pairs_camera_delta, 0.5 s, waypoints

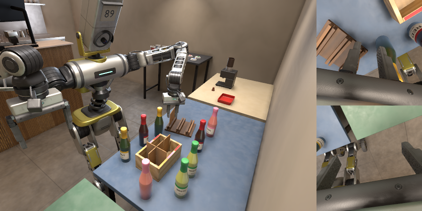R -316 80 492, -4 87 49, -68 34 -65, 110. L 74 50 916, -4 87 48, -99 3 -12, 30. Base. Camera 663, 4 -87 -49

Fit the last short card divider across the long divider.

R: position x=+0 y=+0 z=+0 | L: position x=+28 y=-55 z=+155 rotation rx=-0.6 ry=+25.9 rz=+14.5 | base forward=+0 left=+0 turn_left=+0.0
